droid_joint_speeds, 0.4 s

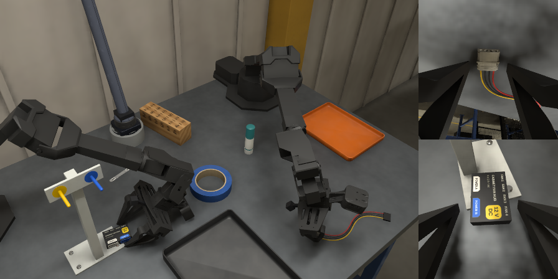R joints 57 48 68 -16 110 -20, 317 -174 16, -16 -74 -65, -98 21 1, 66. L joints 34 55 42 -17 78 69, 586 188 15, 22 19 -96, -54 84 4, 42. Camera 866 -344 777, -60 45 -66, 60 80 0

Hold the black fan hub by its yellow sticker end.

[0.00, 0.00, 0.01, 0.00, 0.00, 0.02, 0.22, 0.00, 0.00, 0.00, 0.01, -0.01, 0.01, 0.65]
